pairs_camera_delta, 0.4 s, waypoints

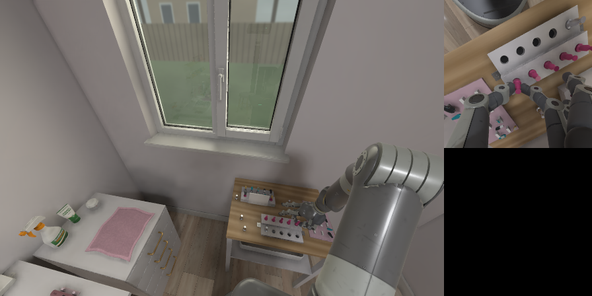R 427 408 820, -15 70 70, -75 -54 38, 7, tips 0 -17 175, 30 96 175, 0 13 178, -30 108 170. Base. Camera 892, 0 -79 -62

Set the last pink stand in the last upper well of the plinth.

position x=-2 y=+6 z=+6 rotation rx=-3.2 ry=+2.2 rz=-2.8 grip=-7 thumb thumb_x=+0 thumb_y=+13 thumb_z=-5 index index_x=+0 index_y=+0 index_z=+0 middle middle_x=+0 middle_y=-21 middle_z=-9 ring ring_x=+0 ring_y=+1 ring_z=-1 | base forward=+0 left=+0 turn_left=+0.0
